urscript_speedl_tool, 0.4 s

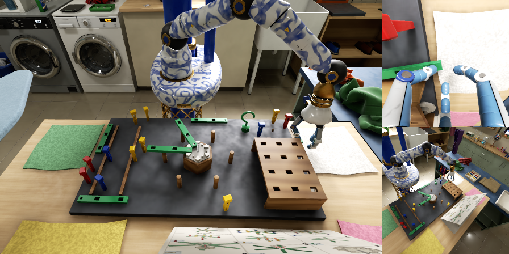R 407 572 529, 1 99 -15, 85 -9 -53, 38, tips 0 -28 147, 23 14 147, -23 14 146. Base. Camera 614, -1 69 73, 100 1 0

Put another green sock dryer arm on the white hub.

speedl(in_tool([0.044, 0.052, -0.001, 0.00, 0.00, 0.00]), a=5)
rq_move(186)
set_thumb([0.000, 0.000, 0.000])
set_index([0.000, 0.000, 0.000])
set_middle([0.000, 0.000, 0.000])
set_base([0.000, 0.000, 0.000])
